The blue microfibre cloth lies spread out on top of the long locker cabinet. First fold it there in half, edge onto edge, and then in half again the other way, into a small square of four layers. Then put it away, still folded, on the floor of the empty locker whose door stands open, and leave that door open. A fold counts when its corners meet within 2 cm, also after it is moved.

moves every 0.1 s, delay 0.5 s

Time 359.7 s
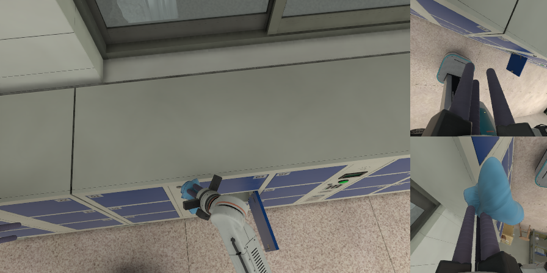C568 R488764305460580544550559437014e543748192 L349757273526594523570466562030e249736224

R522546498500504499500
R517549501
R515549502501501500500
R515549503
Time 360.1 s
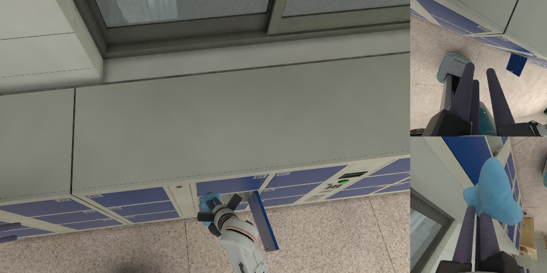C568 R504769296476583551535556425013e545762182 L348757273526594523570466562030e249736224

R515549503502500500500
R515549503502500500500
R514547502502501501500
R511537502e495515493
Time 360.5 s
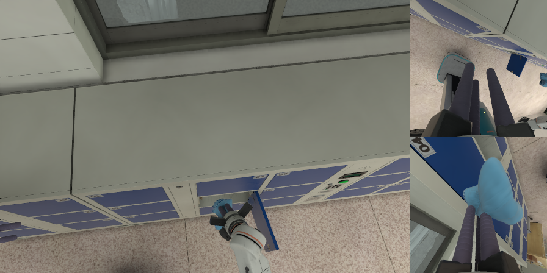C568 R514790295479583552531556423013e544776175 L349757273526594523570466562030e249736224

R508526501
R504513500
hold
hold
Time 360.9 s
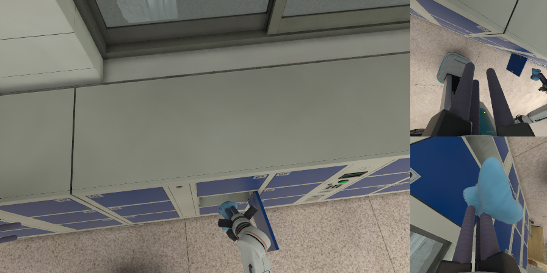C568 R521813297478582553531557424013e541785169 L349757273526594523570466562030e249736224

hold
hold
hold
R499498499
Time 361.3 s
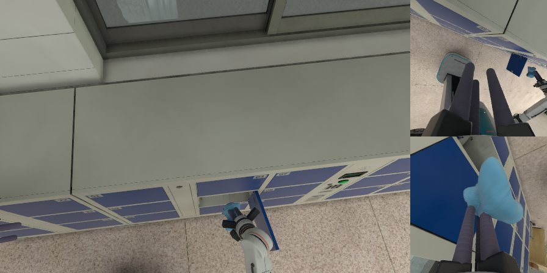C568 R524823298478581554530558425013e539790166 L349757273526594523570466562030e249736224

hold
R499498499
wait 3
R499500499 L499500499
R499502499 L499503499
R500506499e500508501 L499507499e500508501
R500509500e500513501 L499510499e500513501
R499512500e500515501 L499513499e501515501
R499514499e500516501 L499515499e500516501
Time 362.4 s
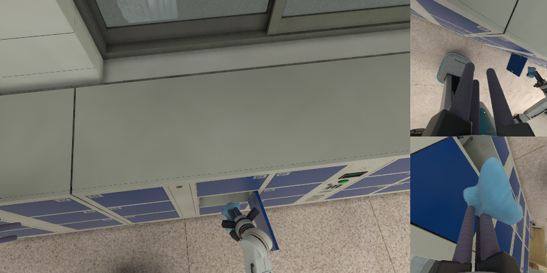C568 R524823297478581554530558425013e539790166 L349757273526594523570466562030e249736224

R500518499e500517500 L499519499e500519500
R500521499e500518500 L499522499e500521500
R499523499e500520500 L499523499e499521500
R499520499e500519500 L500520499e500519500
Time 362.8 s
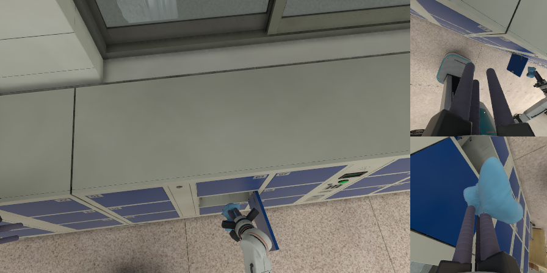C568 R524826297478581554530558425013e539793167 L348761273526594523570466562030e249740224

R499518499e501518500 L500518499e500519500
R499519499e501520500 L499520498e500521500
R500519499e500521501 L499520499e500522501
R500518500e500520501 L499519499e500521501
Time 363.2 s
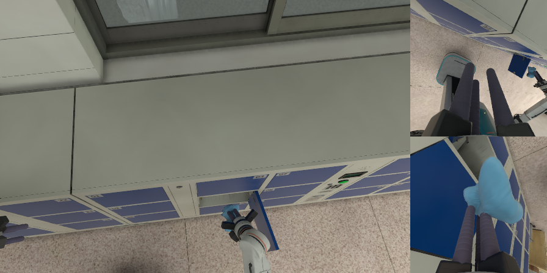C568 R524834298478581554530558425013e539801166 L348769273525594523570466562030e249748224

R499519500e500519501 L499519499e500520500
R499518499e500519500 L499519499e500520500
R499518499e500519500 L499519499e500520500
R500518499e500518500 L499519499e500520500
